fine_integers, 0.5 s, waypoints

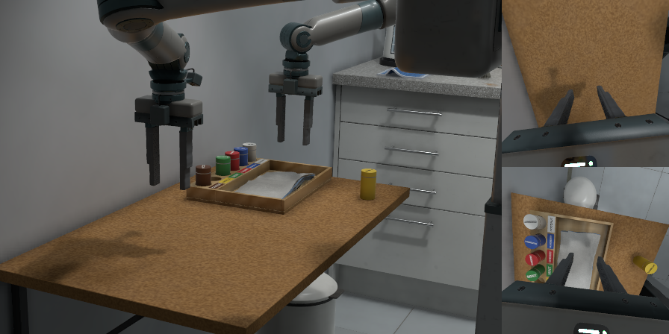R 523 -373 886, 1 -1 -100, -100 -4 -1, 58. L 548 181 907, 0 0 -100, -100 -4 0, 58. Base. Camera -316 1546 1365, 43 -86 -26, -89 -45 1
52344,-37341,88646,-22631,21752,-173,5790,54787,18095,90691,22597,-21756,-20,5789,0,0,0

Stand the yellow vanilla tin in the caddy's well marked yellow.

31509,-36503,85958,-22657,21759,-22,5790,54796,18092,90678,22587,-21756,-35,5789,-3,1,0
